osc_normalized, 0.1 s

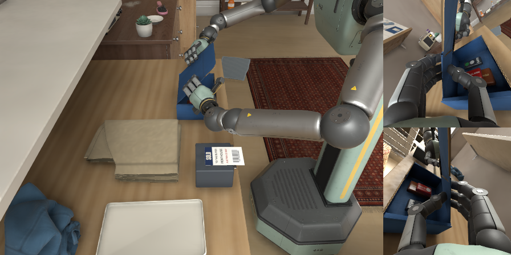R 577 -115 137, 30 95 -8, 69 -16 70, 0, tips 0 -7 141, 23 10 145, 0 10 145, -23 10 145. L 584 60 136, 24 -97 -7, -71 -12 -70, 0, tips 0 7 141, 23 -11 145, 0 -11 145, -23 -11 145. Base. Camera 621 1012 721, -2 -77 -64, -100 3 -1

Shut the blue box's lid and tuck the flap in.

[-0.016, -0.001, -0.017, -0.009, -0.061, 0.004, 1.00, 0.000, 0.000, 0.000, 0.000, 0.000, 0.000, 0.000, 0.000, 0.000, 0.000, 0.000, 0.000, -0.018, -0.001, -0.023, -0.001, -0.068, 0.005, 1.00, 0.000, 0.000, 0.000, 0.000, 0.000, 0.000, 0.000, 0.000, 0.000, 0.000, 0.000, 0.000, 0.000, 0.000, 0.000]
